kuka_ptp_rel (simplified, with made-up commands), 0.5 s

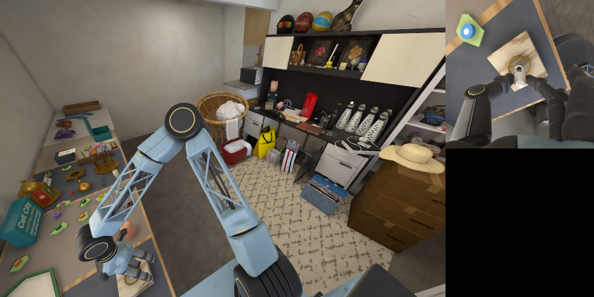R joints 0 50 64 124 -64 50 -139, 399 403 115, 0 0 -100, -45 -89 0, 18, tips 0 -21 175, 30 95 176, 0 20 177, -30 97 176. Torso joints 526. Base. Camera 16 160 894, 71 -41 -58, -50 -87 0

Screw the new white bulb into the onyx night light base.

PTP_REL {A1 -0.74, A2 0.58, A3 -1.09, A4 0.12, A5 -1.12, A6 -0.71, A7 0.84}
GRIP(2.9)
